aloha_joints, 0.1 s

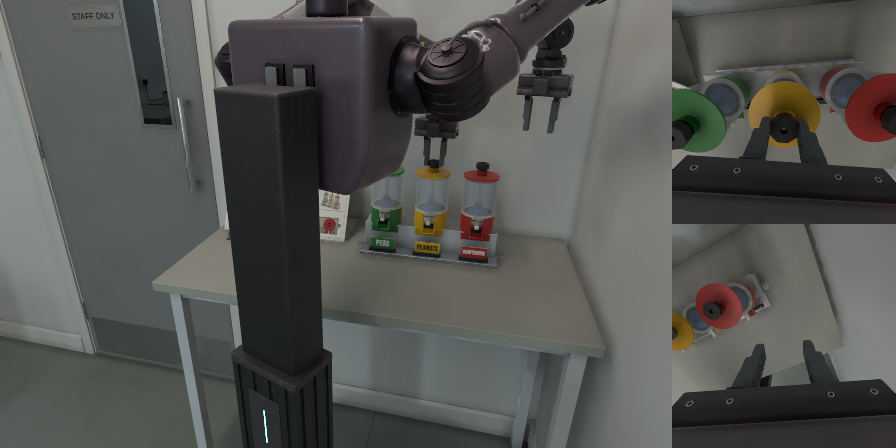R joints 129 30 -132 81 -77 36 132, 562 -251 1260, -1 0 -100, 0 -100 0, 45. L joints 121 -6 -140 78 -42 40 -173, 551 5 1138, 0 1 -100, 18 -98 -1, 31. Torso joints 912. Base. Camera -624 -512 1491, 74 54 -39, 59 -81 -2
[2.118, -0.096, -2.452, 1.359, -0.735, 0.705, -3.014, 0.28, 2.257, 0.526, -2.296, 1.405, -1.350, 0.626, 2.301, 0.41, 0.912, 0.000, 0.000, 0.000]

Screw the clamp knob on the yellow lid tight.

[2.118, -0.097, -2.452, 1.357, -0.736, 0.707, -3.013, 0.42, 2.258, 0.527, -2.296, 1.406, -1.350, 0.626, 2.301, 0.41, 0.912, 0.000, 0.000, 0.000]
